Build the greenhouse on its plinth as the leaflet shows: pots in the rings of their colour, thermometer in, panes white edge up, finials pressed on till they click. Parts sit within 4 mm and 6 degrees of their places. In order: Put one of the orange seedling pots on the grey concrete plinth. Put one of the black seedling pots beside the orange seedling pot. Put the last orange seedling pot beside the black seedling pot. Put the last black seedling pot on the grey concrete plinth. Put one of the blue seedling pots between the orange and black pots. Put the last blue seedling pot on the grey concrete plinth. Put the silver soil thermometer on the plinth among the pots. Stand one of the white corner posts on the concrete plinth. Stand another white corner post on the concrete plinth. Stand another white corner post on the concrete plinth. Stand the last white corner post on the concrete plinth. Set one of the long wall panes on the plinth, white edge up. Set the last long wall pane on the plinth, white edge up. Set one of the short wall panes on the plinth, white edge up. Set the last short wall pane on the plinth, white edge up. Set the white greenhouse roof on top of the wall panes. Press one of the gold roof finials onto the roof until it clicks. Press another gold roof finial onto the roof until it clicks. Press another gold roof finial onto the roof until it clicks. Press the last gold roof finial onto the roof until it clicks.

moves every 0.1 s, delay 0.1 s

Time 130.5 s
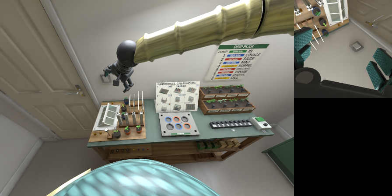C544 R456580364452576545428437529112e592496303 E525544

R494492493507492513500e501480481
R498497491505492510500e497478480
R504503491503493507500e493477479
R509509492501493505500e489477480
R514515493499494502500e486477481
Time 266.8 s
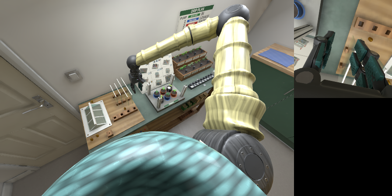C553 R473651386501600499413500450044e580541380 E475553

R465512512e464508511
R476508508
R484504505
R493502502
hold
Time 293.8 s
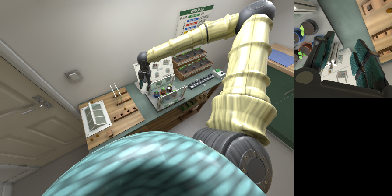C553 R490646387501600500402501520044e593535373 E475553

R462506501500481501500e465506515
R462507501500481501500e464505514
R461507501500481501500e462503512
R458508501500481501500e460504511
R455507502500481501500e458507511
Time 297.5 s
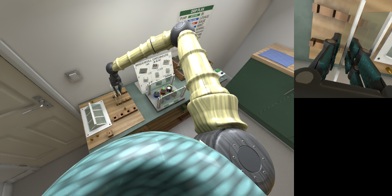C553 R434671398495600498413495450006e541556387 E475553

hold
R500498500
R500491500
R501480500
R502466500e511485498
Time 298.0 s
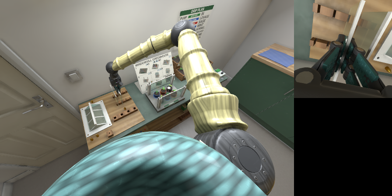C553 R434667398495600498413495450003e542553387 E475553

R503454501
R509449501
R515449502e524473493
R523452504e532479493
R530456505e536481492
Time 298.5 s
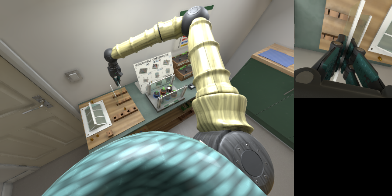C553 R441642399495600498413495450003e554540384 E475553

R537461506e539483491
R541467506e544485489
R545471507e545489488
R548476507500500499500e546493487
R550481508e546497486
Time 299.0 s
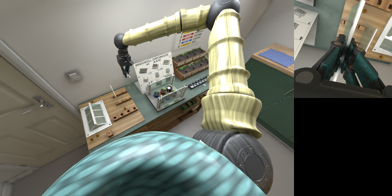C553 R463625403495600498413495450003e578533378 E475553

R552484509500500498500e547498484
R553487508e546502483
R553489508e548504481
R553492508500501499500e545507481
R554493509e544507479
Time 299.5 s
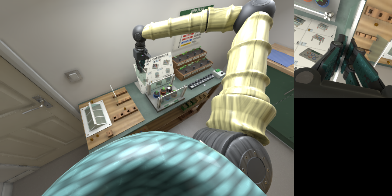C553 R492618407496600499413496451003e604535368 E475553

R554496508500501498500e542511479
R554496508e541514478
R553497508501500498500e539515477
R554497508e539516475
R553498508e537518475
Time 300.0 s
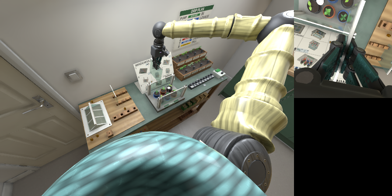C553 R520616411498600500413498452003e626542356 E475553

R553498508
R553500508500501498500
R554501508
R554502508
R553504508
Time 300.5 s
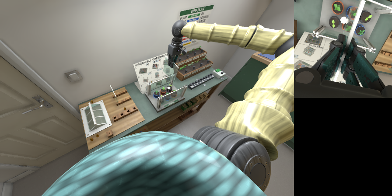C553 R549616416499600500412499452003e644553341 E475553

R550508508501500498500
R545511507
R531517504
R518521502
R507519501
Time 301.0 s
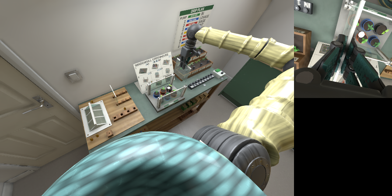C553 R568624419500600500412500452003e651562332 E475553

R501514499
R499506498
R498501498
hold
R497499499
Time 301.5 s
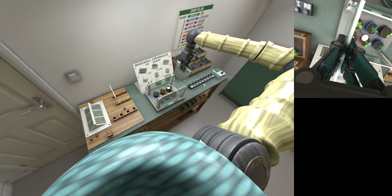C553 R568628419500600501412500452003e651563332 E475553

hold
hold
R498499499
R498500499
hold
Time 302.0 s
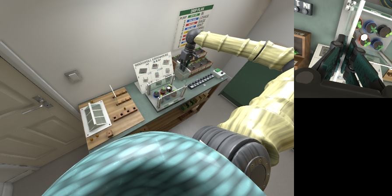C553 R568628419500600501412501452003e652562333 E475553

hold
hold
R501503500
R499506500
R498507500
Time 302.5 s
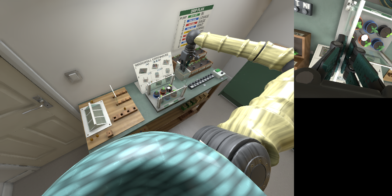C553 R569630419500600500412500452003e651563332 E475553

R498506499
R499505499
R499505499
R499503499
hold
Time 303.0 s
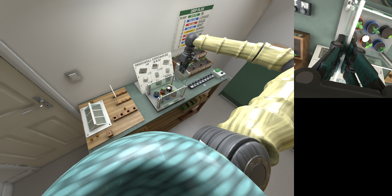C553 R569633419500600501412501452003e651563333 E475553

hold
hold
hold
hold
hold
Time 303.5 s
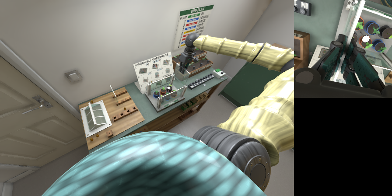C553 R569633419500600500412500452003e652563333 E475553

hold
R500506499
R500516499e500506501
R500527500
R500535500
R500538499
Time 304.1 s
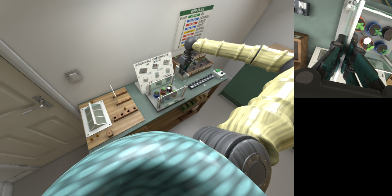C553 R569642420500600500412500452003e651565334 E475553

R500539499
R499535499
R499531499
R499523499
R499516499
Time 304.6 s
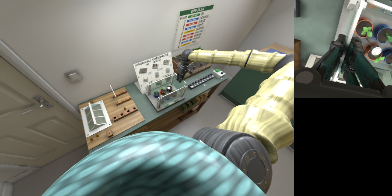C553 R569662419500600500412500452003e648565338 E475553

R499510500
R499508499
R499504499
hold
hold
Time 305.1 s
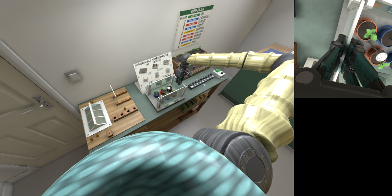C553 R569666420500600501412500452003e648565339 E475553

R500502499500500500514
hold
hold
hold
R499497500
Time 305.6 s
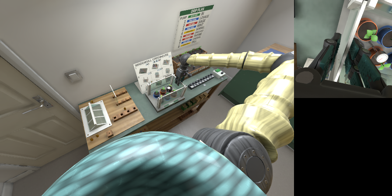C553 R569667419500600500412500452020e647565339 E475553

R499490500
R500481499
R498472499
R494467498
R480468495e498495502
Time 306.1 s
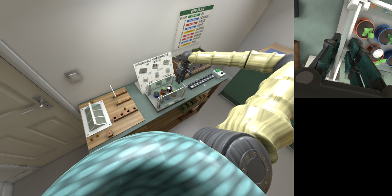C553 R569658419500600501412500452020e649565337 E475553

R467473492e491490510
R456481489e483486519
R449486487
R446490486
R446492486500500500524
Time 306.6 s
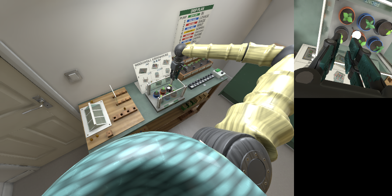C553 R548647414501600501412501452020e639556346 E475553

R446494487e471485526
R446496487500499501500
R448498487
R448498487
R447498487e461487525
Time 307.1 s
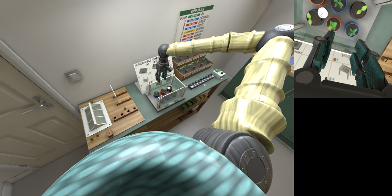C553 R520644407501600501412501452044e621547361 E475553

R446498486e460490524
R446499486e458489523
R447499487499499501500e455490522
R447501487e453493521
R447501487e453495519
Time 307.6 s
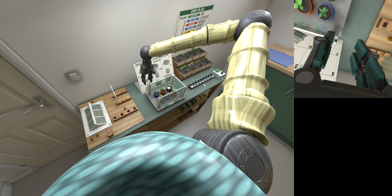C553 R492644400501600500413501451044e597541374 E475553

R447501486e453495517
R447501486e452496515
R447502486e451497513
R448504487e450498511
R447504487e450501510
